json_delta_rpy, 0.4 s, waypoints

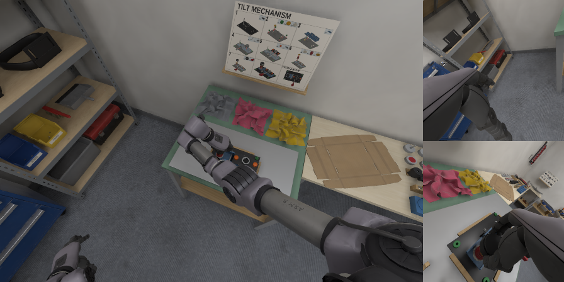R 532 -319 870, 1 0 -100, -65 -76 0, 45, tips 14 16 124, 23 76 125, 5 76 125, -12 42 56, -28 39 51. L 456 338 888, 0 0 -100, -100 0 0, 96, tips 15 12 123, 26 -105 124, 5 -106 125, -16 -106 122, -40 -102 103. Base. Head -36 60. Camera 214 -39 1668, 41 -29 -87, -58 -81 0

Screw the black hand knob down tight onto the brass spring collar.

{"right": {"position": {"x": -0.1, "y": 1.6, "z": 0.2}, "rotation": {"roll": 0.2, "pitch": 0.6, "yaw": -4.3}, "grip": 0.32, "thumb": {"thumb_x": 2.2, "thumb_y": 11.6, "thumb_z": -1.6}, "index": {"index_x": -0.9, "index_y": -7.3, "index_z": -1.1}, "middle": {"middle_x": 0.0, "middle_y": -7.9, "middle_z": -1.9}, "ring": {"ring_x": 0.2, "ring_y": -0.4, "ring_z": 0.2}, "little": {"little_x": 0.3, "little_y": -0.3, "little_z": 0.8}}, "left": {"position": {"x": 0.1, "y": 0.6, "z": 0.2}}, "base": {"forward": 0.5, "left": 0.2, "turn_left": 0.0}, "head": {"pan": 0.1, "tilt": 0.0}}
